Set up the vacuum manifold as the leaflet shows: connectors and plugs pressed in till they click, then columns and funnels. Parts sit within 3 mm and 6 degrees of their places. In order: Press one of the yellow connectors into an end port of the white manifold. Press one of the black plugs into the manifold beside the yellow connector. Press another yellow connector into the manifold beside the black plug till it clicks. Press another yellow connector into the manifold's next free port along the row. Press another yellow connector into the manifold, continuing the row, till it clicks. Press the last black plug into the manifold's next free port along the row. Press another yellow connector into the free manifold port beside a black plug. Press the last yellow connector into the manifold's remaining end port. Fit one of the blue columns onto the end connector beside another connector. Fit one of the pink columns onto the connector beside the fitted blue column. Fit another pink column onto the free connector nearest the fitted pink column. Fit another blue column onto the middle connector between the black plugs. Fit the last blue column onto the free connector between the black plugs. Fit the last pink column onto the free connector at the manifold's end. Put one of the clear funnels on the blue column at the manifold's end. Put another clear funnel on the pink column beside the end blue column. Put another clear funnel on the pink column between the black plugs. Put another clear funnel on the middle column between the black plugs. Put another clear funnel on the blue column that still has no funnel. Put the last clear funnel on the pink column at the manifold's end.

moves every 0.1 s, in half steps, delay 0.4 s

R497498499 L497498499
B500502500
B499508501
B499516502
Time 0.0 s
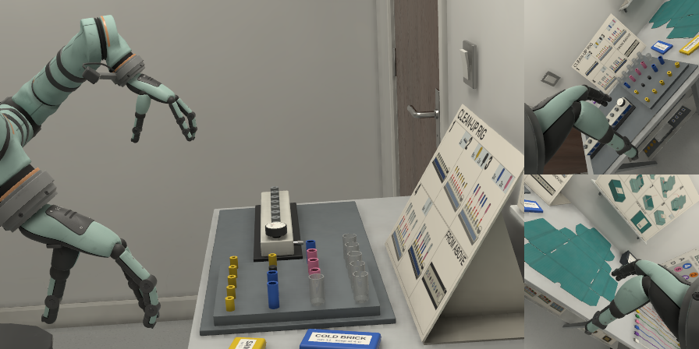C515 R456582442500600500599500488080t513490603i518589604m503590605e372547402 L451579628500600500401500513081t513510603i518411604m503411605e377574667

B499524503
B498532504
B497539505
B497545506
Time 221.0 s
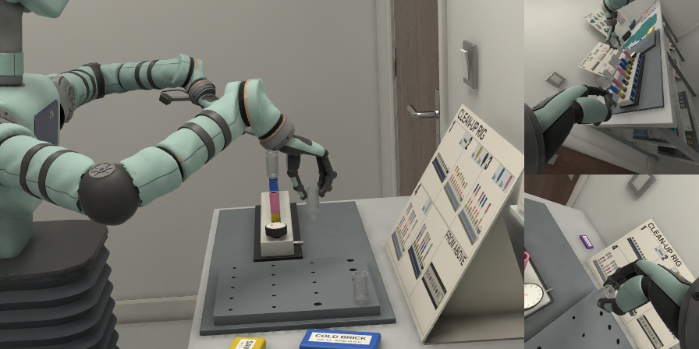C515 R515604616507600501595493530018t513523604i520554605m506554605e438584558 L472607737516597480438526574000t528435580i524408602m505466553e389577800

R467472583
R469474577
R471480565
R476486552e517496539
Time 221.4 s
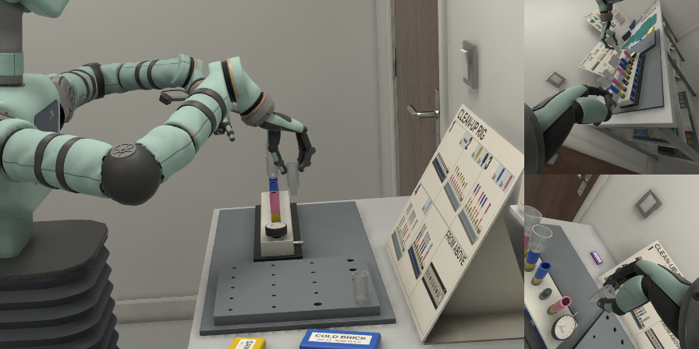C515 R507598636507600501595493530018t513523604i520554605m506554605e445580566 L472607737516597480438526574000t528435580i524408602m505466553e389577800

R483494537502498499500
R487500524
R493502512
R495504504
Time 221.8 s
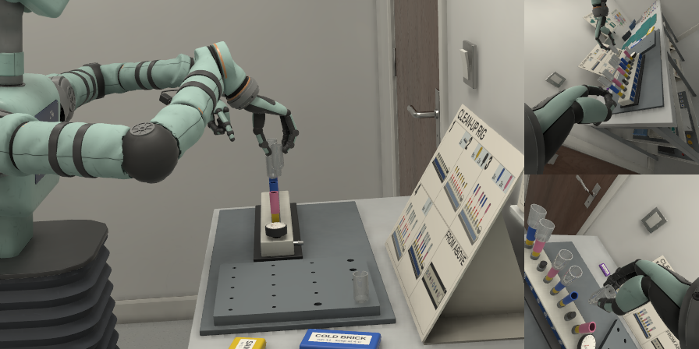C515 R501593653506600501595493530018t513523604i520554605m506554605e451574577 L472607737516597480438526574000t528435580i524408602m505466553e389577800

hold
hold
hold
hold
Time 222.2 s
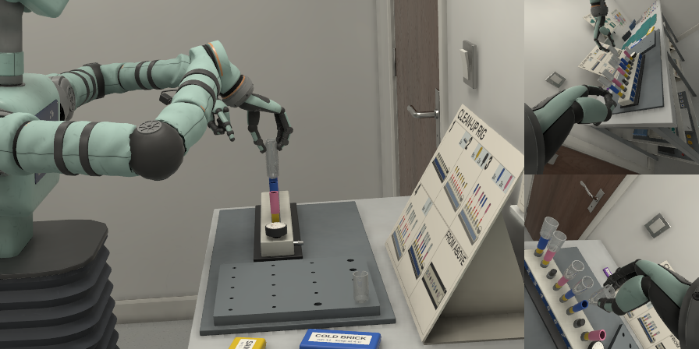C515 R499594658507600502595493530018t513523604i520554605m506554605e453575582 L472607737516597480438526574000t528435580i524408602m505466553e389576800

Rt502510498
R497498495
hold
hold
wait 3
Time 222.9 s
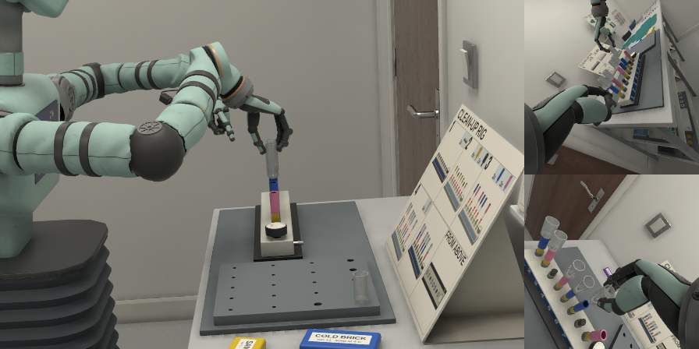C515 R499594658507600502595493530018t513523605i520554605m506553605e453575581 L472607737516597480438526574000t528435580i524408602m505466553e389577800

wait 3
R496504497
R495512498
R496512497
R497510499
R497510499
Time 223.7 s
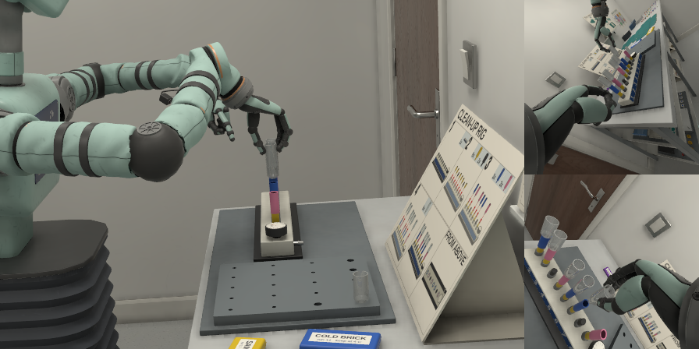C515 R499595658507600502595493530018t514523605i520554605m506553605e453576581 L472607737516597480438526574000t528435580i524408602m505466553e389577800

R496508497
R498510496
R501514497
R499512498
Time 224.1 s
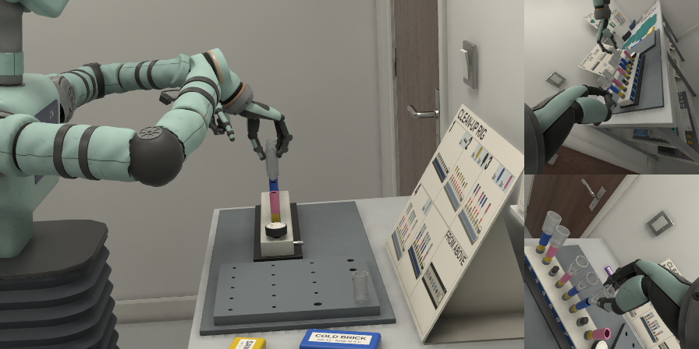C515 R499598658507600502595493530018t514523605i520554605m506553605e453578581 L472607737516597480438526574000t528435580i524408602m505466553e389577800

R498508496
hold
hold
R497500499
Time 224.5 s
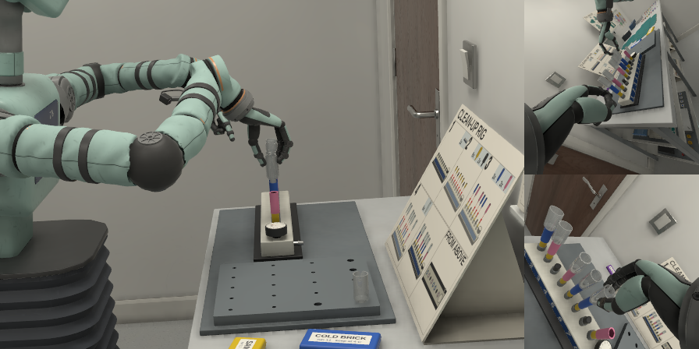C515 R499601658507600502595493530018t514523605i520554605m506553605e452579581 L472607737516597480438526574000t528435580i524408602m505466553e389577800

hold
hold
R500498496t500507498i499495499m500497499
R500496496t500502500i500498500m500499500
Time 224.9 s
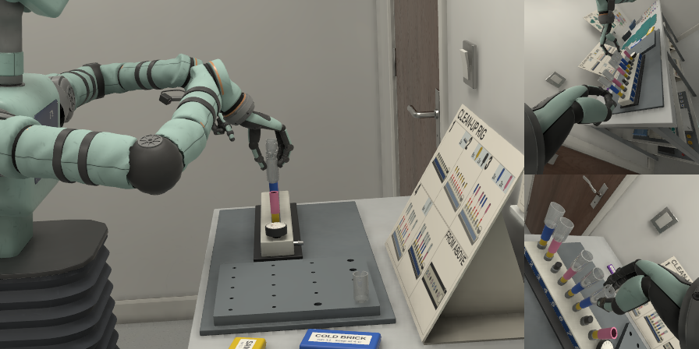C515 R499602658507600502595493530018t514523605i520554605m506553605e452580581 L472607737516597480438526574000t528435580i524408602m505466553e389577800

Rt500499500i500501500m500501500
Rt500499500
Rt500499500i500502500m500502500
Rt500498500i500503500m500503500
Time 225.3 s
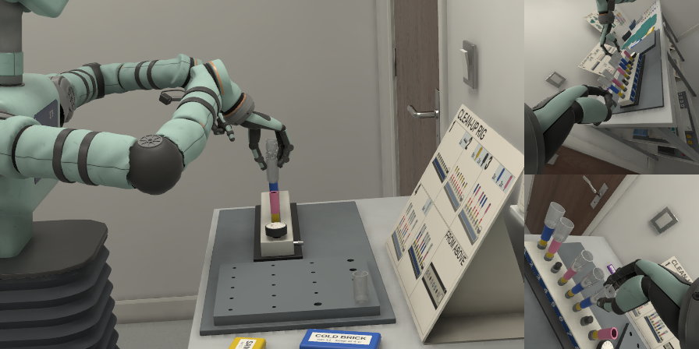C515 R499602658507600502595493530018t514523605i520554605m506553605e452580581 L472607737516597480438526574000t528435580i524408602m505466553e389577800

Rt500495500i500506500m500506500
R499494498t500490500i500511500m500511500
R497482499m500510500
R497472495
R505466478t499497500m500503500
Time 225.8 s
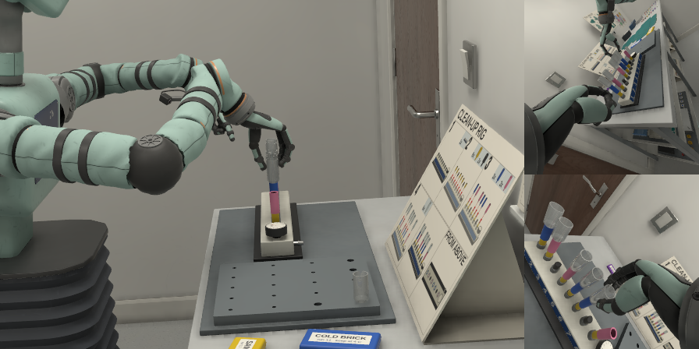C515 R499602657507600502595493530022t513521605i520556606m506556605e452580580 L472607737516597480438526574000t528435580i524408602m505466553e389577800

R512468456
R518486431
R524504413
R529516404
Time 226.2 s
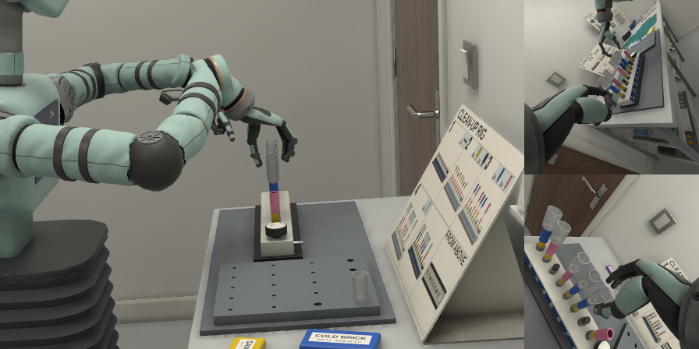C515 R499599657507600502595493530042t513512605i520566606m506566605e452578580 L472607737516597480438526574000t528435580i524408602m505466553e389577800

R529518404
R528518406
R529518408
R528518406e470522466
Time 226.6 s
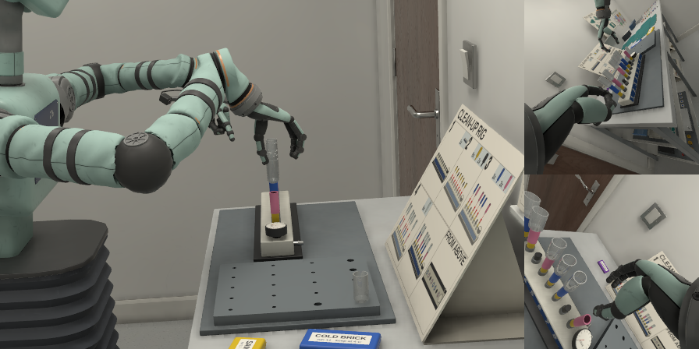C515 R504596643507600502595493530044t513511605i520567606m506567605e448578571 L472607737516597480438526574000t528435580i524408602m505466553e389577800

R528518406
R528518406
R528518406
R528518406
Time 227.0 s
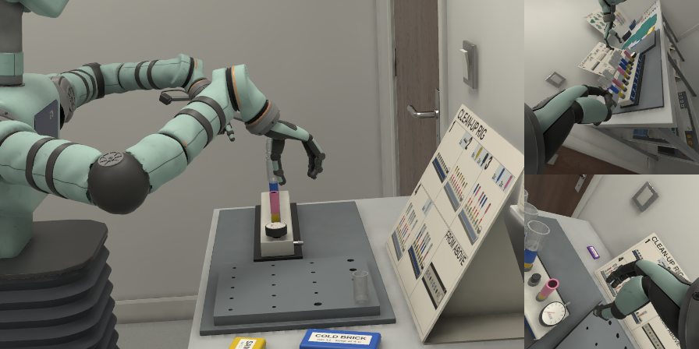C515 R511601623507600502595493530044t513511605i520567606m506567605e440582560 L472607737516597480438526574000t528435580i524408602m505466553e389577800

R528516406
R527518409
R527518409
R527516414
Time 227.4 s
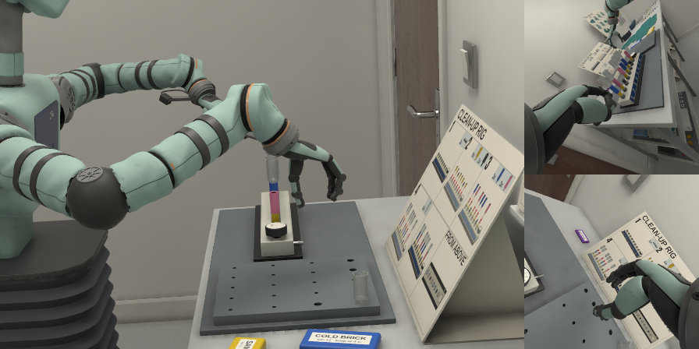C515 R518606602506600502595493531044t513511605i520567606m506567605e434585553 L472607737516597480438526574000t528435580i524408602m505466553e389577800

R524514422
R518518436
R513520454
R508520470
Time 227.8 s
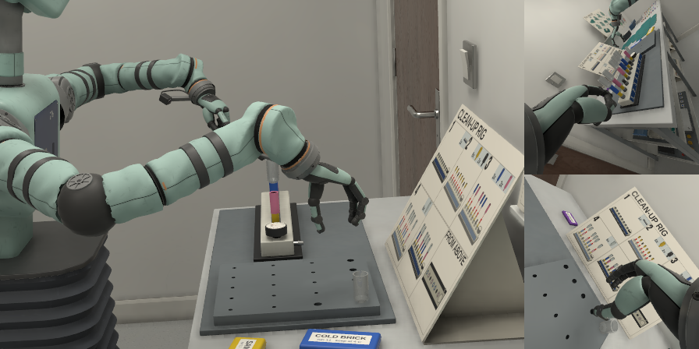C515 R525611578506600502595493530044t513511605i520567606m506567605e432586552 L472607736516597480438526574000t528435580i524408602m505466553e389577800

R502518486
R500512496
R499504498
hold
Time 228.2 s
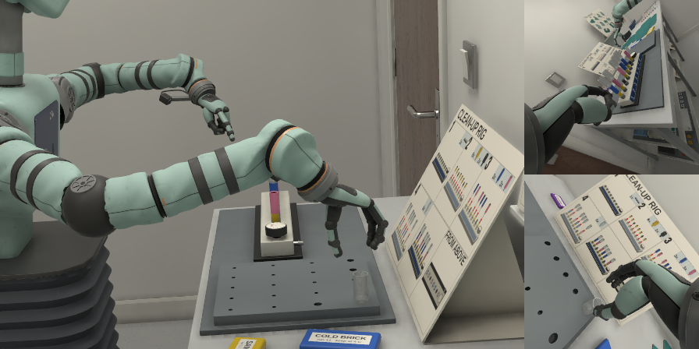C515 R529615566507600503595493530044t513511605i520567606m506567605e433587553 L472607736516597480438526574000t528435580i524408602m505466553e389577800

hold
hold
hold
hold
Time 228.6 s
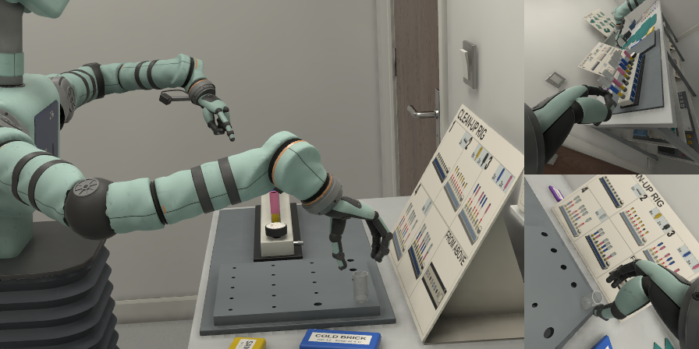C515 R530618564507600502595493530044t513511605i520567606m506567605e433588554 L472607736516597480438526574000t528435580i524408602m505466553e389577800

R496496502
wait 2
R498510501t500504500i500497500m500497500
R498522501t500506500i500495500m500495500
R498524501i500495500
R498524501t500506500i500494500m500495500
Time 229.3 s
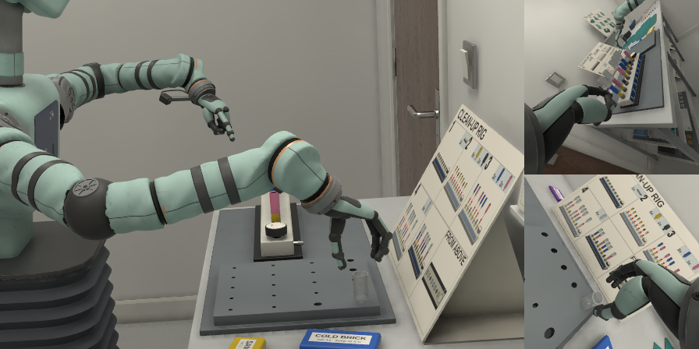C515 R530618564507600502595493530044t513511605i520567606m506567605e433588554 L472607736516597480438526574000t528435580i524408602m505466553e389577800

R496520500t500506500i500494500m500495500
R496512500i500494500m500495500
R498506501t500506500i500494500m500495500
R498502501t500506500i500494500m500495500
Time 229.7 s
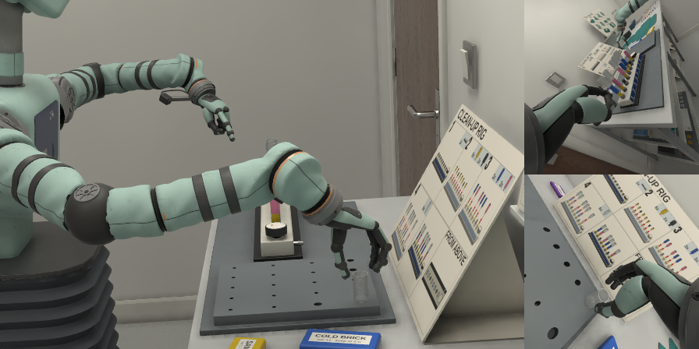C515 R530623564507600502595493530034t513516605i520563606m506563605e433590554 L472607736516597480438526574000t528435580i524408602m505466553e389577800

Rt500506500i500494500m500495500
Rt500501499i500498499m500495500
R497496499t500505499i499497499m500499500
R497492499t501510497i499496498m499498498
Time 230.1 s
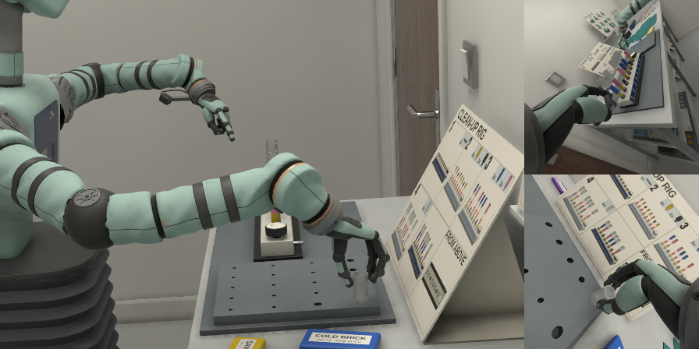C515 R530627565507600502595493530022t513522605i520555606m506557605e433592554 L472607736516597480438526574000t528435580i524408602m505466553e389577800

R497480499t501512497i499495499m499498498
R497466504m500497498
R490452520i499494499m500496499
R481446538
